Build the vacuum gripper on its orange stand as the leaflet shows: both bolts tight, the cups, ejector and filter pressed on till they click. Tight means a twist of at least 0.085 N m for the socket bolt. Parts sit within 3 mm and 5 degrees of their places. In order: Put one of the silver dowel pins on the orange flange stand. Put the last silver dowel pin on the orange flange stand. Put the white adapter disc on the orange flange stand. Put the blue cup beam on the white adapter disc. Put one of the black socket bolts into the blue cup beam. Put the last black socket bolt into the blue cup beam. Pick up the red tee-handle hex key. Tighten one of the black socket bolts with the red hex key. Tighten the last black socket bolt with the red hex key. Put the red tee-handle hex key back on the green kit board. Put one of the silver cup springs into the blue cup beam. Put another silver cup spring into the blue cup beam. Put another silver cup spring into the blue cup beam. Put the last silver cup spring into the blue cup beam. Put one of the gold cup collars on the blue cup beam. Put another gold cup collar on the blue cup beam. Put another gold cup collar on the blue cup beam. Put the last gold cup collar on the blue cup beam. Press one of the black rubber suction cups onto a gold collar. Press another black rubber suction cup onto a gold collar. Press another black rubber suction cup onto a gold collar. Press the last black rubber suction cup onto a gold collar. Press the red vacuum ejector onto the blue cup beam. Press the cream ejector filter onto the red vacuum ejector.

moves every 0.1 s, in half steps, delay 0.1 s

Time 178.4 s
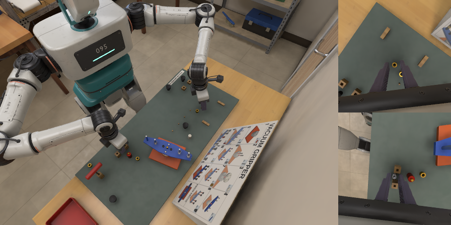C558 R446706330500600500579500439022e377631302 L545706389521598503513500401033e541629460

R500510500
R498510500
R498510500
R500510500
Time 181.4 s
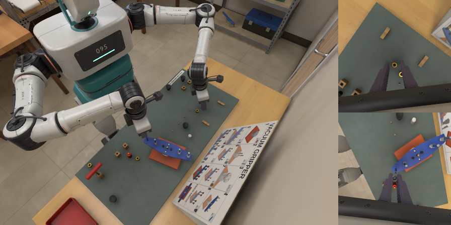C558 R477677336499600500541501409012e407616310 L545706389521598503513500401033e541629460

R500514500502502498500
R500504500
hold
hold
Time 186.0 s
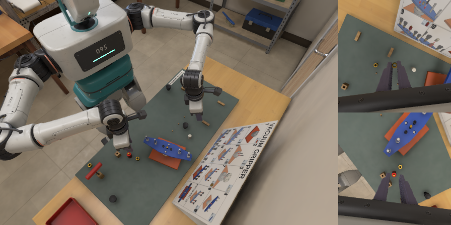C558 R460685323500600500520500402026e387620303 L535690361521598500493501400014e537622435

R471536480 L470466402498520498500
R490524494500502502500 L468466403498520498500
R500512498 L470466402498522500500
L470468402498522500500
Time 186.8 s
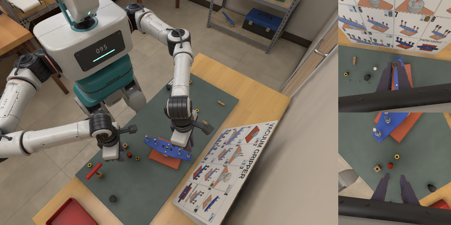C558 R452692318500600500513500401032e379624302 L522677320519598493463500407014e510618400

L502516498
hold
hold
hold
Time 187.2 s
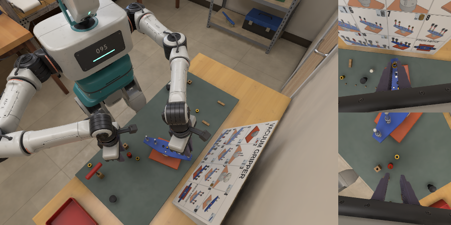C558 R452692318500600500513500401032e379624302 L522680318520598492461501408014e508619398

L502502500
L502506500
L500508500
L500510502
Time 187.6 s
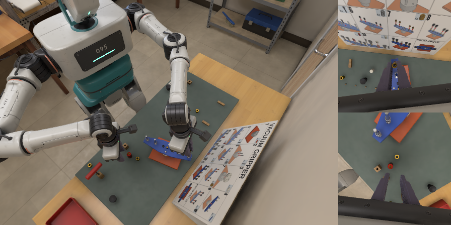C558 R452692318500600500513500401032e379624302 L522681318519598493461501408014e508620398

L502510502
L500510500
L500512500
L500512500
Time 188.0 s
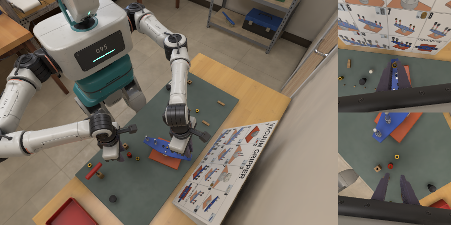C558 R452692318500600500513500401032e379624302 L522683318520598492462501408014e508621398

L500510500
L500510500
L500512500
L500512500
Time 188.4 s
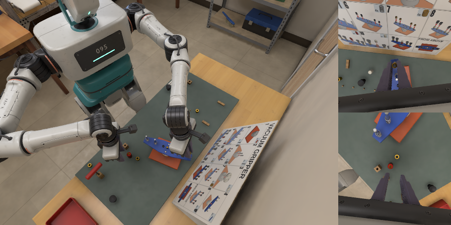C558 R452692318500600500513500401032e379624302 L522686318520598493461501408014e509622398

L500510500
L500510500
L500508500
hold
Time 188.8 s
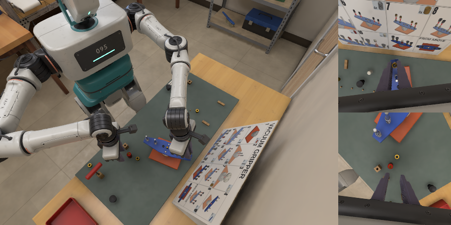C558 R452692318500600500513500401032e379624302 L522688318520598493461501408014e509623398

hold
L500502500500500500515
L500502500500500500514
hold
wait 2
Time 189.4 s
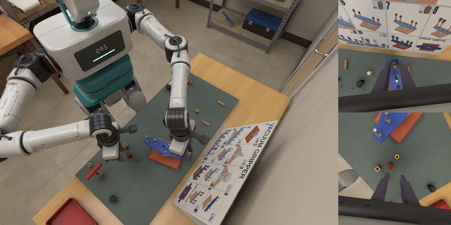C558 R452692318500600500513500401032e379624302 L522688318520598492461501408028e509623398

hold
L500492500
L500478500
R502502502500502500500 L501458506
R511506502500506500500 L504438520
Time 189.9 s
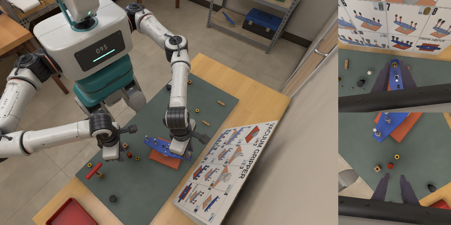C558 R452692318500600500513500401032e379624302 L522686318520598492462501408028e509622398

R526516505500514500500 L511448543
R544526505500522500500 L518488572
R555536506500528500500 L522524591500500502504
R555544506498528500500 L524540599
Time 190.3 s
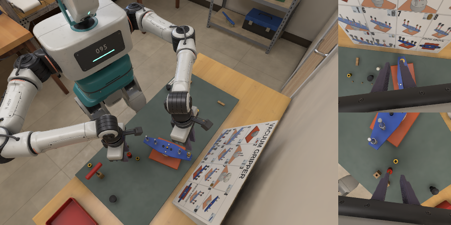C558 R458696319500600500503500400032e385625303 L524677327520598492461500408028e518617407

R542544505498522498500 L524542597
R521538502500512498500 L522540598
R506526499 L522540598
R500512500 L524542597
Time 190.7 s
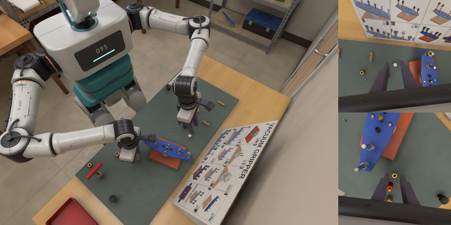C558 R467705320499600500487500401032e394630304 L529686348520598491461500408032e533620427

L524542597
L522540598
R500500500 L521540594
L521546585
